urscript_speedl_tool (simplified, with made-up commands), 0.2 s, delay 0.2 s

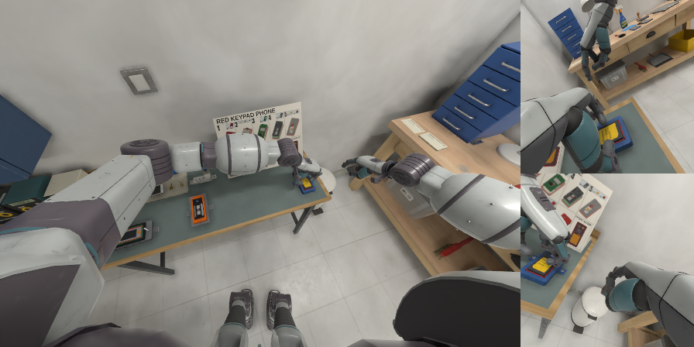R 430 664 420, 0 100 -1, -15 1 99, 0, tips 44 96 117, 40 136 150, 7 50 80. L 217 711 433, 3 100 -6, -93 0 -36, 20, tips 25 -29 134, 25 -85 136, 9 -55 84. Base. Head 2 56. Camera 759, 0 83 56, 100 0 0

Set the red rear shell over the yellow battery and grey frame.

right: speedl(in_tool([0.000, 0.000, 0.000, 0.00, 0.00, 0.00]), a=5)
right: rq_move(254)
right: set_thumb([0.000, 0.000, 0.000])
right: set_index([0.000, 0.000, 0.000])
right: set_middle([0.000, 0.000, 0.000])
left: speedl(in_tool([-0.037, 0.234, -0.056, -0.04, 0.02, 0.47]), a=5)
left: rq_move(192)
left: set_thumb([0.001, 0.009, 0.001])
left: set_index([0.000, -0.010, -0.001])
left: set_middle([0.000, 0.001, 0.005])
set_base([0.000, 0.000, 0.00])
set_head([0.00, 0.00])
